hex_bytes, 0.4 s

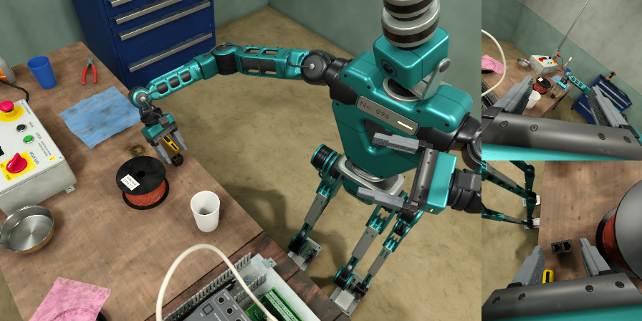R -209 916 782, 42 85 -33, -62 0 -78, 61. L 234 514 412, -91 7 40, 35 -38 85, 94. Camera 964, 0 77 64, 100 0 0

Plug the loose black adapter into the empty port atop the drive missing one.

7CB802907800800800592800800800800800800000
